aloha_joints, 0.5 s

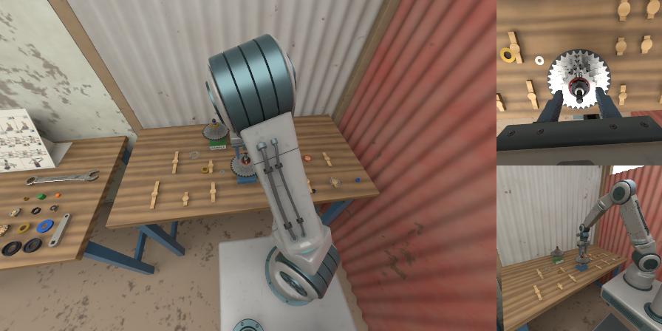R joints -42 25 -36 116 20 45 -7, 490 93 163, 1 -1 -100, 3 -100 1, 54. Torso joints 567. Base. Head -7 52. Camera -2 141 731, 61 -7 -79, -12 -99 0
[-0.741, 0.443, -0.636, 2.020, 0.353, 0.786, -0.131, 0.49, 0.567, 0.000, 0.000, 0.000, -0.119, 0.914]

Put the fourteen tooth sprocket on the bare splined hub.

[-0.749, 0.432, -0.568, 1.778, 0.261, 1.009, -0.252, 0.66, 0.567, 0.000, 0.000, 0.000, -0.118, 0.914]
